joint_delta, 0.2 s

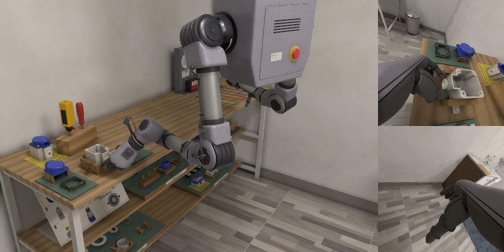R joints 9 15 93 -22 -115 110, 391 -467 872, 4 -2 -100, -50 -87 0, 96, tips 15 -12 123, 26 105 124, 5 106 125, -16 106 122, -40 102 103. L joints -22 3 106 -40 -63 156, 368 404 830, 80 12 -59, 40 -84 37, 13, tips 14 -27 124, 22 -66 125, 5 -44 70, -11 -40 63, -27 -38 56. Torso joints 499. Base. Camera -721 856 1455, 73 -56 -39, -61 -79 1

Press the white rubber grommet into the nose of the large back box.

R501500499500500500500 L502500499501500500501t500501500i500499500m500500500r500500500l500500500 B500500500
